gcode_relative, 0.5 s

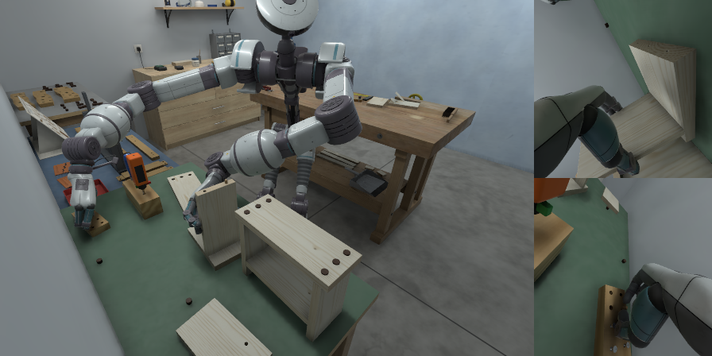R 865 -501 28, 18 -21 -96, 77 64 0, 6, tips 24 39 133, 26 77 135, 8 54 93. L 813 -31 124, 62 78 -4, -78 62 1, 106, tips 21 1 154, 29 -126 155, 5 -125 155. Base. Camera 1363 277 646, -81 -24 -53, -28 96 0

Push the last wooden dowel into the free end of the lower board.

T1 G91 G1 X0.0 Y0.0 Z0.0 A0.0 B0.0 C0.0 S6.6
T2 G91 G1 X0.0 Y0.0 Z0.0 A0.0 B0.0 C0.0 S91.3
